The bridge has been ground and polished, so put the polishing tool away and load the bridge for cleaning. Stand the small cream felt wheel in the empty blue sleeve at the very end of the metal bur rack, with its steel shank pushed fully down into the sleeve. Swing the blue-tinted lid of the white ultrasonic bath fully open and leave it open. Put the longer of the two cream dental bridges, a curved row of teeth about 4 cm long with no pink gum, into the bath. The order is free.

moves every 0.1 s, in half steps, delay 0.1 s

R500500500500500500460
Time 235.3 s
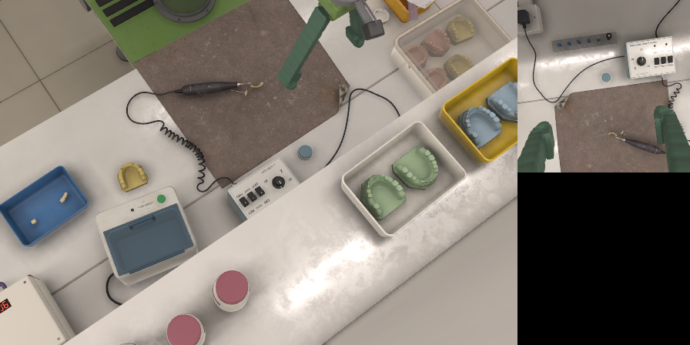C571 R551749388500600500419500442140e508627465

R489504493499502498460
R471512481500502494460
R449520466500504489500
R430528451500508487500
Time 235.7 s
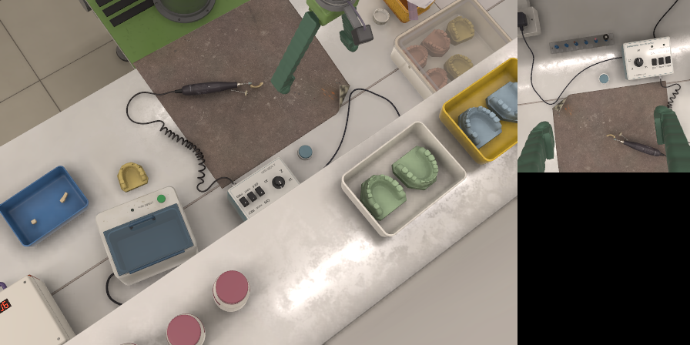C571 R545752384504600500418504443136e504627462

R416534442497510486460
R408536436494510483460
R403538434492510484460
R402538432489510487467
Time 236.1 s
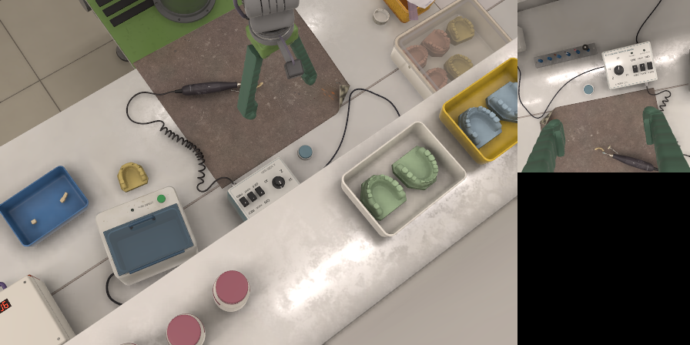C571 R525760370516599497415512450102e492630455

R404538433485510489500
R403538434484510491500
R400538433483508494500
R401538430481508494500
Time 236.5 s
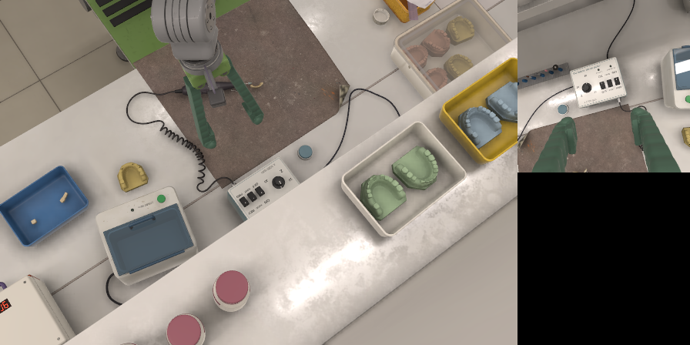C571 R504768355524596485412515454078e480635448

R402538432482508496500
R403538434480508499500
R402538432479508501500
R402538432478508504500
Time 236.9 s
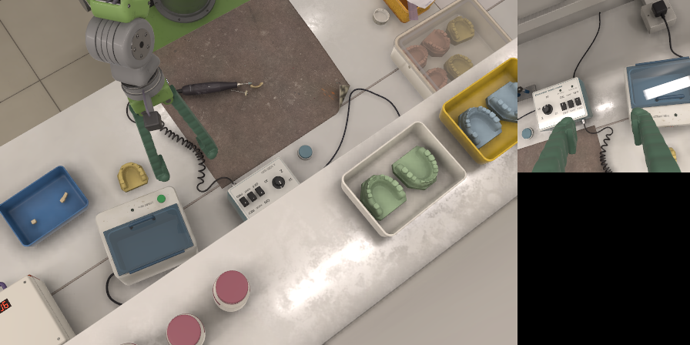C571 R482777341525592471410511457078e469642441

R410534438479506506500
R422530446481506507500
R441522458486504507500
R461514470489504506500
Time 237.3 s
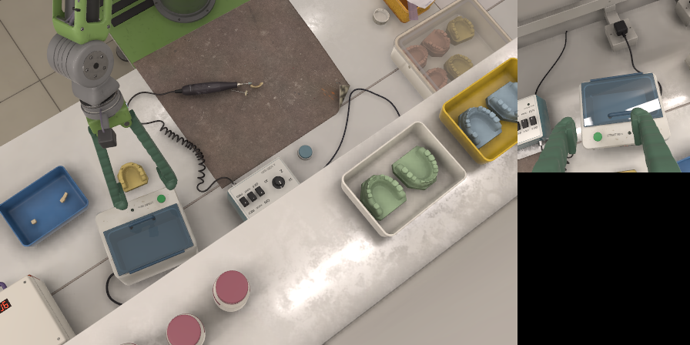C571 R465783329521589459409503459078e461649436

R479508484
hold
R499500498
hold
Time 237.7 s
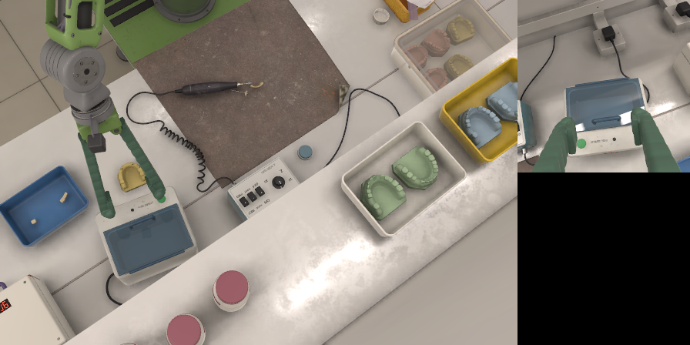C571 R462784327519588457408500461078e461650436

hold
R503510497
R503526490
R504540483
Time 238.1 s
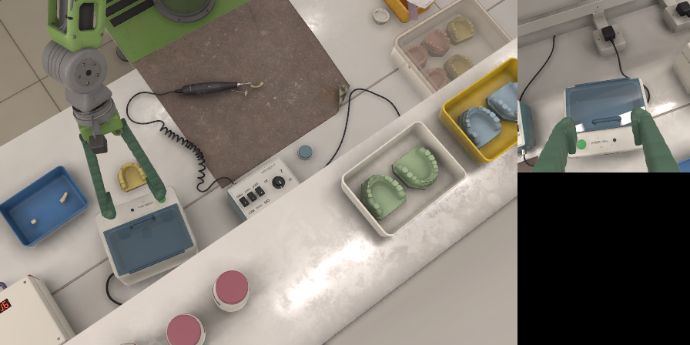C571 R462787326519588457408500461078e461652434

R505548479
R506548481
R506542481498500501500
R504532483
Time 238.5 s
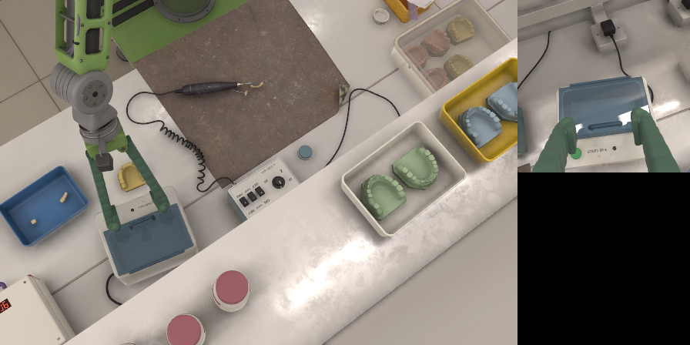C571 R463797321519588457408500461078e461661429

R505524490
R505520492
R505518492
R502512493
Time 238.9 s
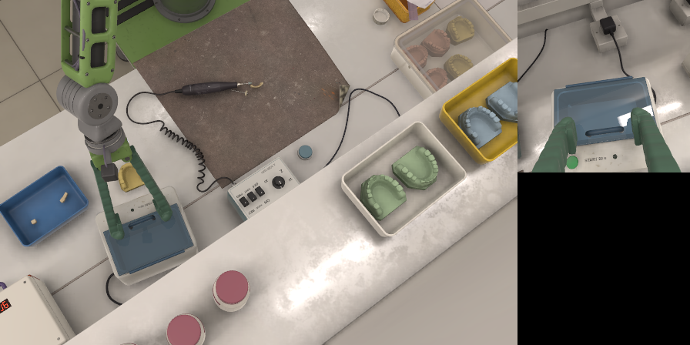C571 R464802319519588457408500460078e461665427

hold
R500500500
R500500500500500500474
hold
hold
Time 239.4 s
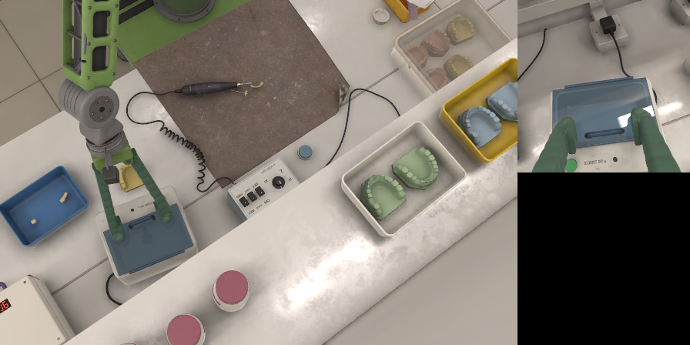C571 R464802319518588457408500460078e461666426

hold
hold
hold
hold
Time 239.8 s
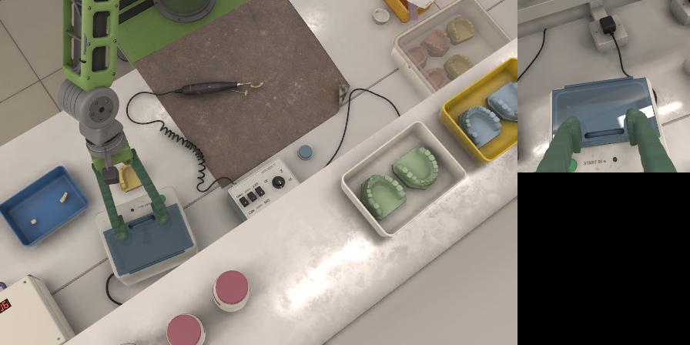C571 R464803319519588457408500460056e461666426

hold
R500500500500500500496
R500500500500500500496
hold
hold
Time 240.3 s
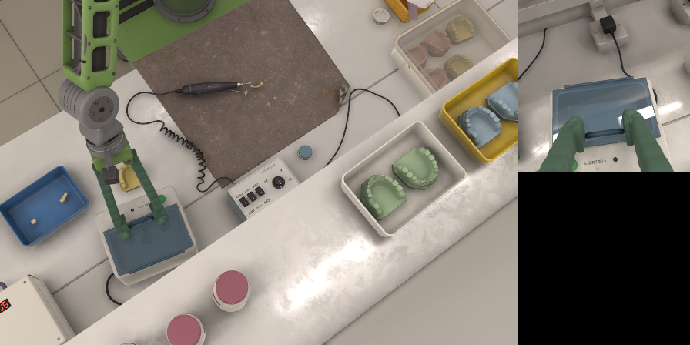C571 R464803319519588457408500460055e461666426

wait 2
R501492497
R502482495497500499500
R505470490
R506462483495500498500
R511454472495500498500
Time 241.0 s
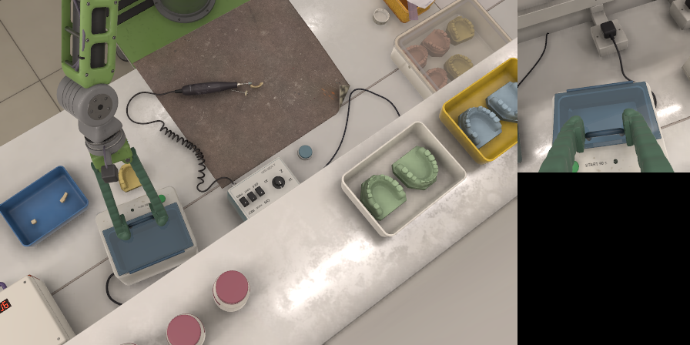C571 R465798318519588456408500460055e461663428

R516450462492500496500
R519456454492500496500
R522466449492500496500
R522476449493500498500
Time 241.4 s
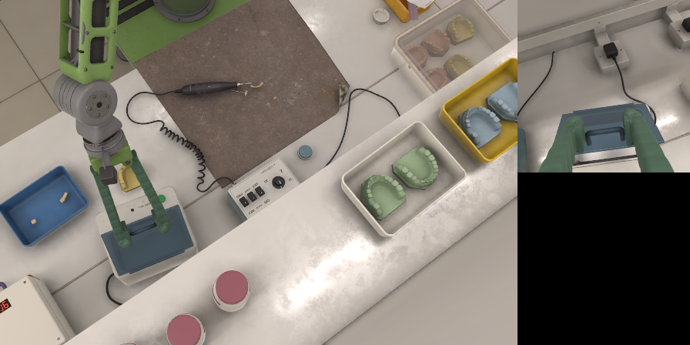C571 R468788310521585452408500460055e463663428

R520486452493500498500
R519494459493500498500
R514500469495500498500
R509502479
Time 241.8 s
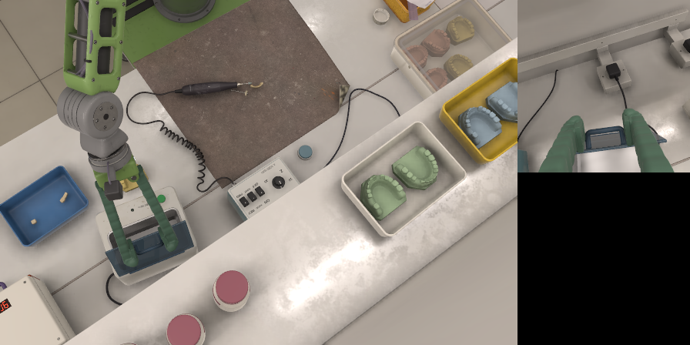C571 R472784301522583449408500460055e465667425

R506504487497500499513
hold
hold
hold
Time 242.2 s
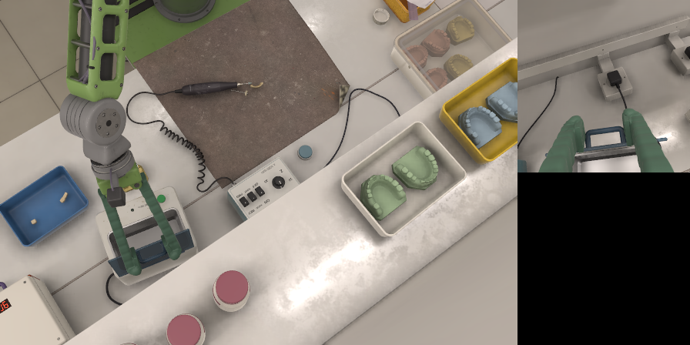C571 R473784298523582447408500460055e465668425

hold
hold
R499500498
hold
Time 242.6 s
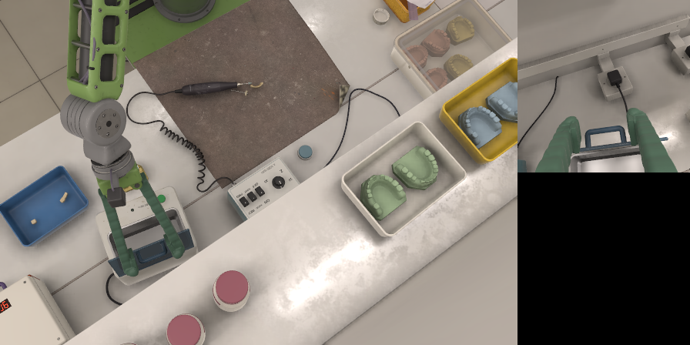C571 R473784298523582447408500460068e465668425

hold
hold
R500478504498500501500
R497458510
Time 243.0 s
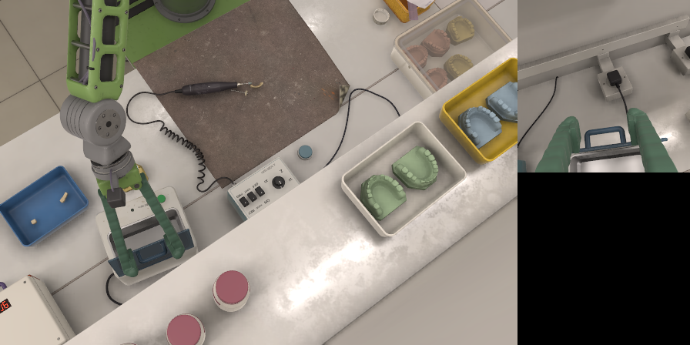C571 R473783298523582447408500460068e465667425

R492450518
R487462528500502500500
R485482533504502499500
R484504538506502500500
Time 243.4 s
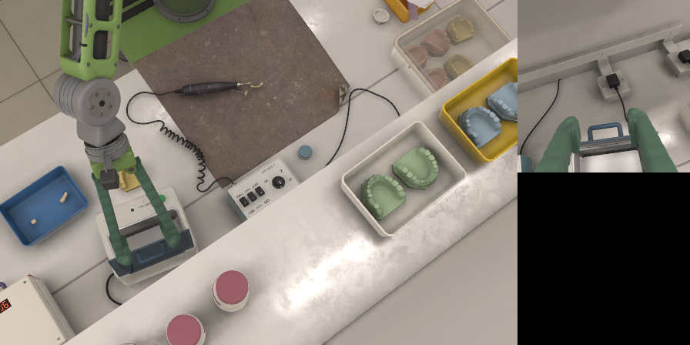C571 R471775304522582447408500462068e464658430

R482526543508504499500
R480538548510504498500
R482538539510502498500
R491536521
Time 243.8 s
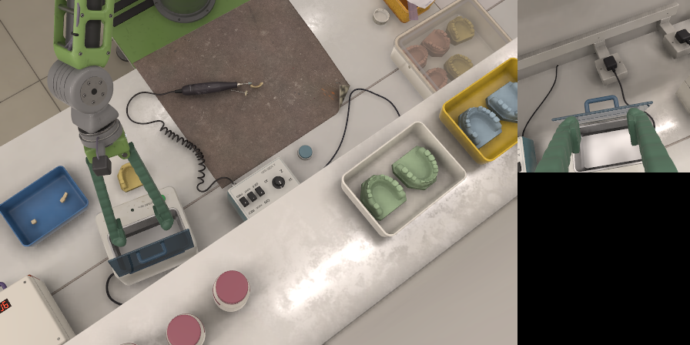C571 R467781313522584451407503464068e462656431

R502538499
R510536481
R515520467498498501500
R517506459494496502500
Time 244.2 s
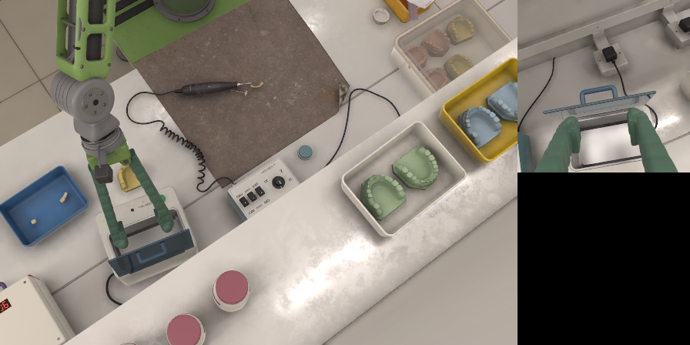C571 R468788310522585452407503463068e462662428

R517496459492496501500
R516496464492498501500
R514498469494498500500
R512500474496498500500
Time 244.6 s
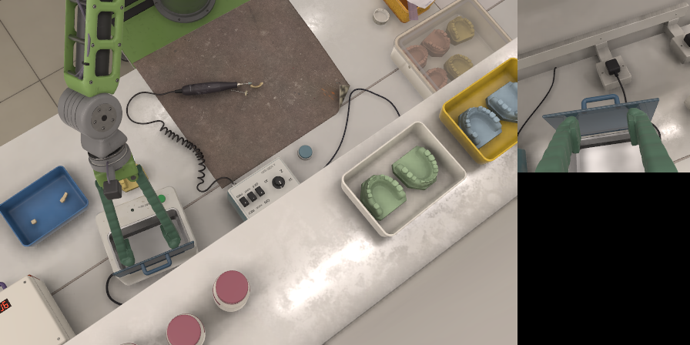C571 R472788302523583449408501461068e464667425

hold
R500500496498500501500
hold
hold
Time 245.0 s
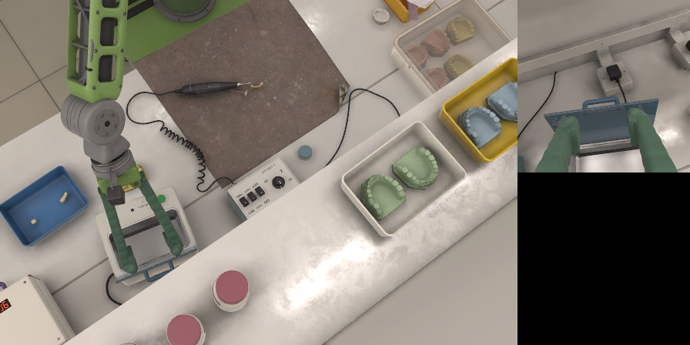C571 R473788300523582448408500460068e464668425

R490498519501498504476
R482496543504494509500
R476494567505490513500
R475496582508488516500
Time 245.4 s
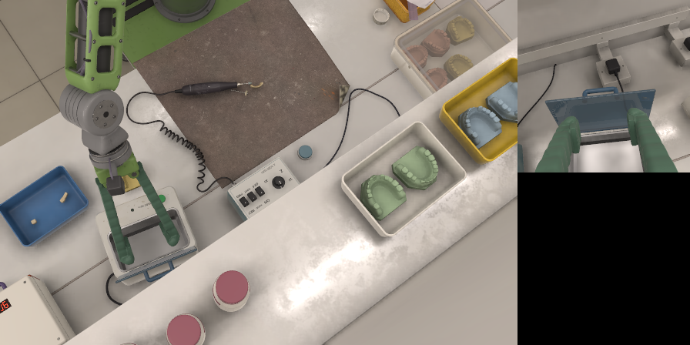C571 R469787308520584450410495457065e464662428

R486504593511484519500
R501512598512478521500
R517522607514474520500
R526528614514470520500
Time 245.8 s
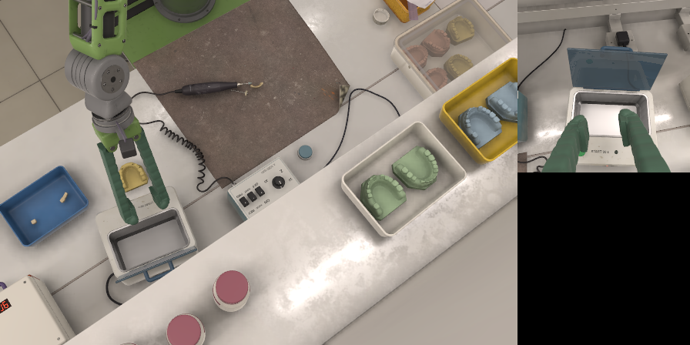C571 R469789330514590458419486443044e466650435

R529532617514468520500
R529532617516466520500
R529532617515464518500
R530530619515464518500
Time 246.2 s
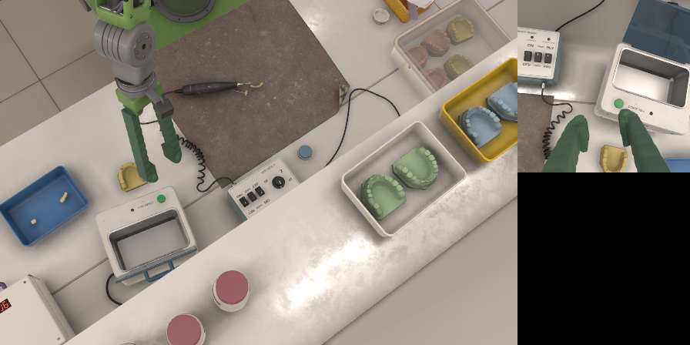C571 R475796355510595469438481424044e471642441

R530530619515464516500
R529530617515462516500
R529530617516460513500
R528532615516460513500
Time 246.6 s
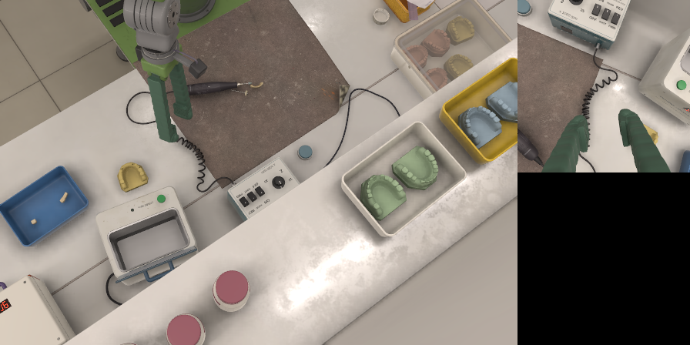C571 R481802381506598480465483408044e476637445

R527538607515460511500
R525544595514462510500
R519552580515466507500
R516556566515468505500
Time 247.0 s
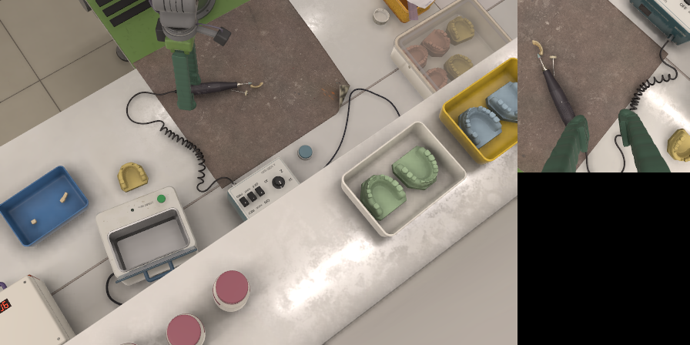C571 R486812402502600490493491401044e482639444

R513560557512470504500
R513560551510474505500
R510546537510480503500
R507530523506486500500
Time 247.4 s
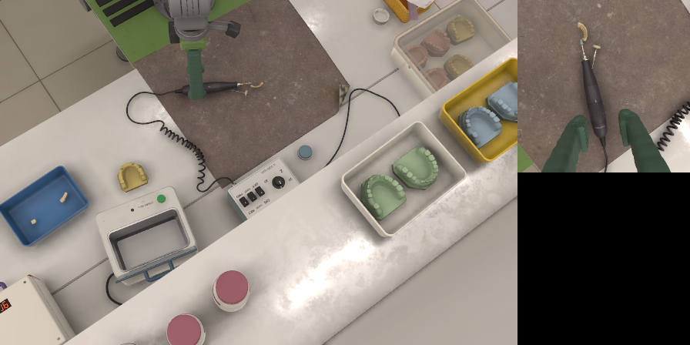C571 R489824413500600499513499401044e486647437

R502514512
R500504506500498500500
hold
hold
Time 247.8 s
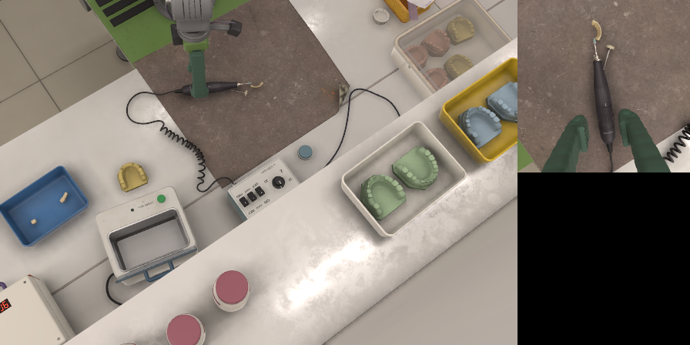C571 R489826415500600500517500401044e487649436

R501518497
R503536497
R505542496
R503536497
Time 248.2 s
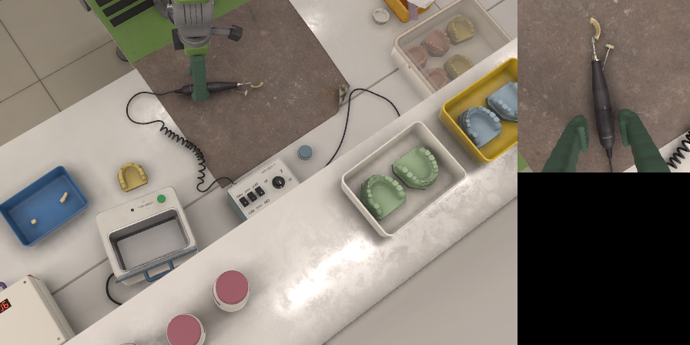C571 R490832414500600500516500401044e487654432

R500530500
R500524500
R500514500
R500504500
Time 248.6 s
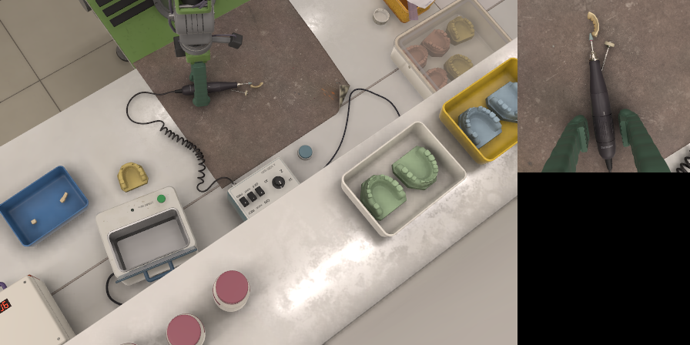C571 R490837414500600500517500401044e488659429

hold
R500500500500500500479
R500500500
hold
hold
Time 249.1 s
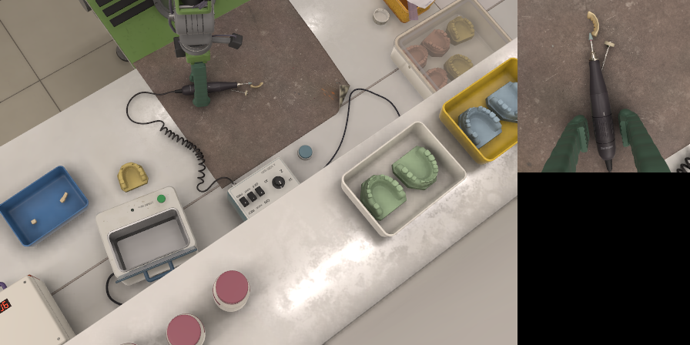C571 R490837414500600500517500401039e488659429

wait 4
R500500500500500500494
hold
hold
hold
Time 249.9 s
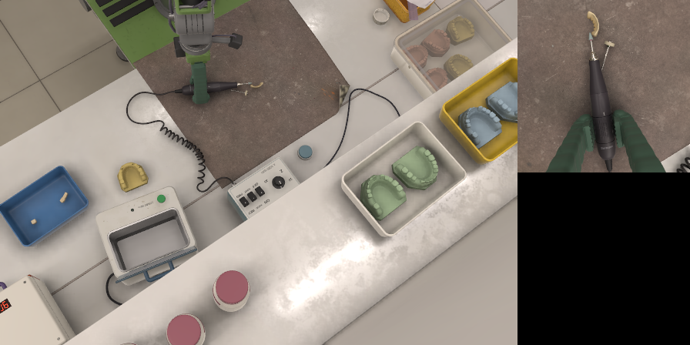C571 R490837414500600500517500401027e488659429

hold
hold
hold
R497498503
R496494508
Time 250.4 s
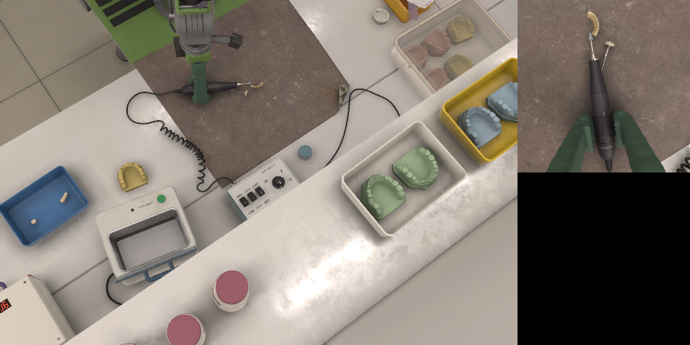C571 R490837414500600500516500401026e488659429

R494494517
R488496526
R486498526
R489500523
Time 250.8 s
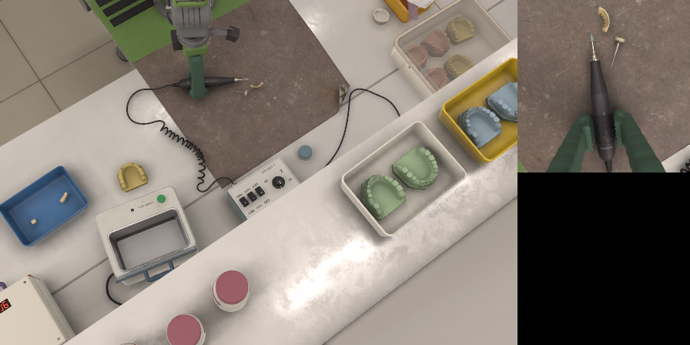C571 R487836419500600499516499401026e486658430

R493502515
R495504510502500499510
hold
hold
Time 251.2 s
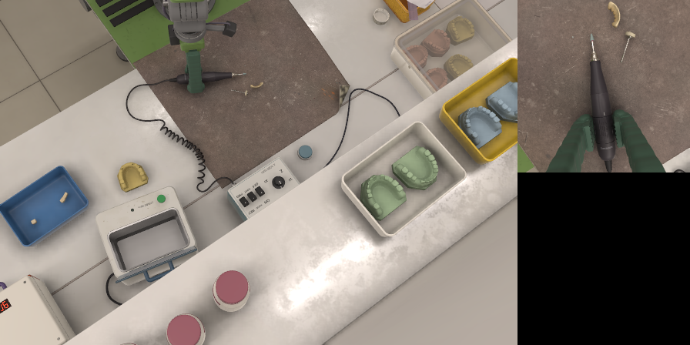C571 R486837421500600500516500401026e486658430

hold
hold
hold
hold
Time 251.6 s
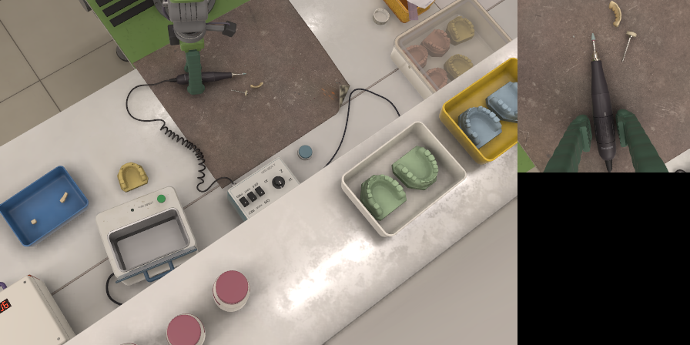C571 R486837421500600500517500401037e486658430

hold
R500478500500500500507
R502458499
R504452500500504500500
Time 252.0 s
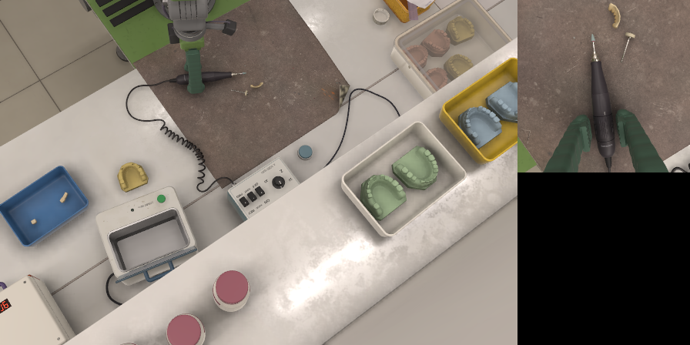C571 R486832421500600500516500401037e485654432

R509462501500508500500
R517478500500518500500
R528492500502530499500
R543500501503542501500
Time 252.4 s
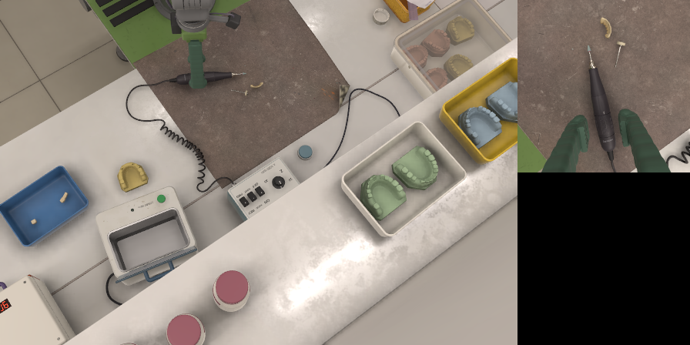C571 R490827421500600500503500400044e488649436

R554504501503554501500
R558504502500560500500
R561504503500564500500
R563504502500566500500
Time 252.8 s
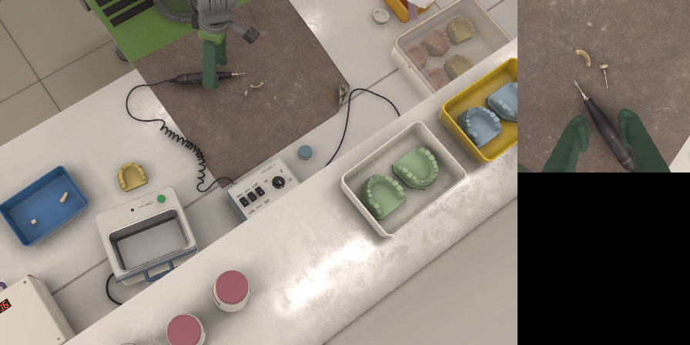C571 R502828422500600501460501408044e499650437

R565504501500568500500
R563502502500568500500
R561502503499564498500
R554504501499558498500
